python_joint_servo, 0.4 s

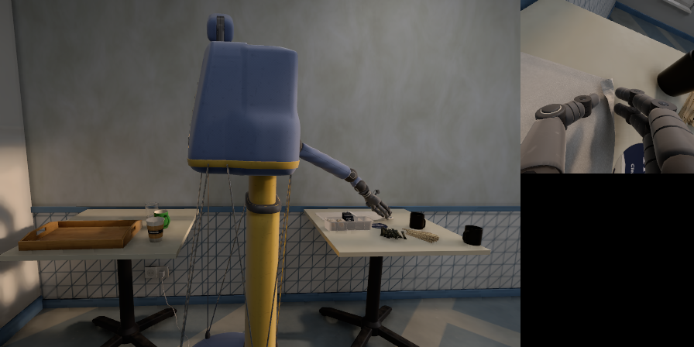R joints -58 32 -103 34 21 -6 -7, -988 -522 36, -68 -1 -73, -22 96 19, 24, tips 0 -24 177, 15 23 178, -15 23 178. Torso joints 886. Camera -34 1252 566, -7 -99 -15, -100 7 2
arm.servo_j([-1.011, 0.557, -1.801, 0.600, 0.369, -0.113, -0.126])
arm.gripper.move(0.024)
arm.move_thumb(0.000, -0.024, 0.177)
arm.move_index(0.015, 0.023, 0.178)
arm.move_middle(-0.015, 0.023, 0.178)
torso.move(0.886)

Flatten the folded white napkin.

arm.servo_j([-0.969, 0.582, -1.822, 0.633, 0.263, -0.053, -0.119])
arm.move_index(0.015, 0.022, 0.178)
